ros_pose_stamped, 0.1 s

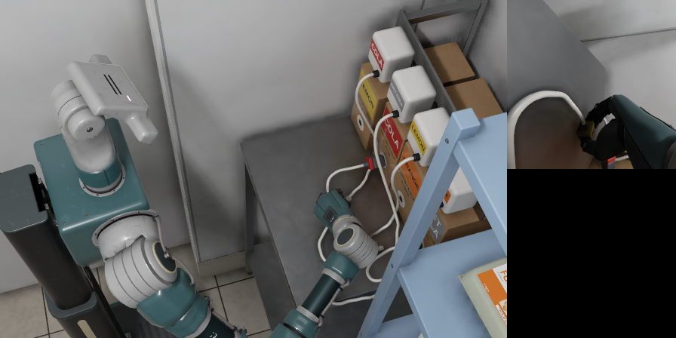R 544 -36 22, 60 37 -71, -52 86 1, 22, tips 15 26 125, 24 63 126, 6 64 125, -10 40 61, -21 40 55. Base. Camera 76 -665 1498, 19 47 -86, 93 -37 0
pose: {position: {x: 0.5444, y: -0.0360, z: 0.0219}, orientation: {x: -0.246, y: 0.891, z: 0.106, w: 0.366}}
gripper: {position: 0.0224}
thumb: {thumb_x: 0.0146, thumb_y: 0.0261, thumb_z: 0.1245}
index: {index_x: 0.0238, index_y: 0.0631, index_z: 0.1258}
middle: {middle_x: 0.0061, middle_y: 0.0640, middle_z: 0.1250}
ring: {ring_x: -0.0099, ring_y: 0.0402, ring_z: 0.0614}
little: {little_x: -0.0210, little_y: 0.0400, little_z: 0.0555}
base: {forward: 0.0000, left: 0.0000, turn_left: 0.000}

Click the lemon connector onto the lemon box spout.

pose: {position: {x: 0.5374, y: -0.0398, z: 0.0263}, orientation: {x: -0.246, y: 0.891, z: 0.106, w: 0.366}}
gripper: {position: 0.0074}
thumb: {thumb_x: 0.0186, thumb_y: 0.0581, thumb_z: 0.1125}
index: {index_x: 0.0213, index_y: 0.0462, index_z: 0.1199}
middle: {middle_x: 0.0059, middle_y: 0.0502, middle_z: 0.1191}
ring: {ring_x: -0.0099, ring_y: 0.0402, ring_z: 0.0593}
little: {little_x: -0.0209, little_y: 0.0400, little_z: 0.0540}
base: {forward: 0.0001, left: 0.0000, turn_left: 0.000}
